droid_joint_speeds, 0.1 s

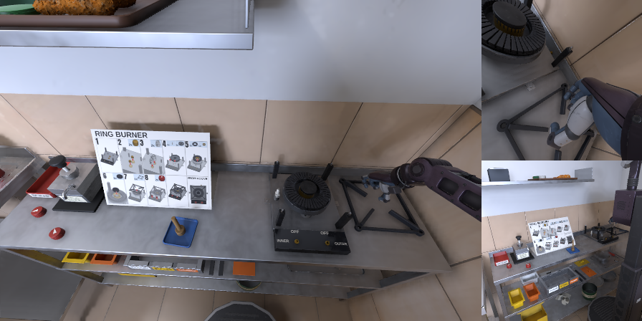R joints 67 66 -88 68 94 -44 -21, 508 -433 117, -18 -12 -98, 93 32 -21, 31, tips 13 8 92, 13 68 92, 5 36 63, -8 34 56, -17 33 50. Torso joints 806. Base. Camera 131 1 676, 67 4 -74, 5 -100 0

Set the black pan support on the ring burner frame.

[-0.31, 0.25, 0.10, 0.15, 0.04, 0.69, -0.62, 0.65, 0.000, -0.017, 0.019, 0.000, 0.000, 0.000, 0.000, 0.000, -0.013, 0.000, -0.001, -0.013, 0.000, 0.000, 0.000, 0.000, 0.000, 0.000, 0.00]
